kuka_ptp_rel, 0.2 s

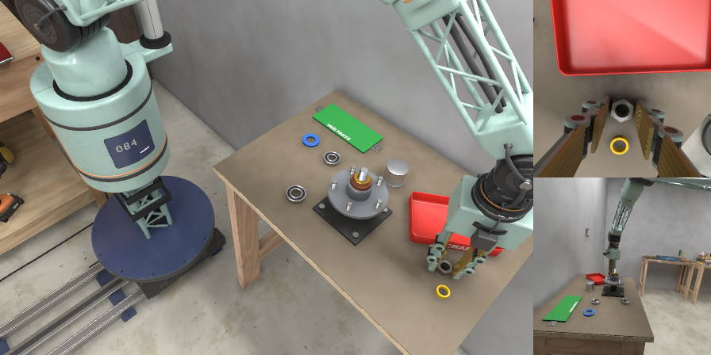R joints -22 59 75 0 45 -96, 911 351 27, 0 0 -100, 89 46 0, 39. Torso joints 143. Base. Camera 947 -194 805, -48 40 -78, 65 76 0

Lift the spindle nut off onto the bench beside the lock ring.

GRIP(46.7)
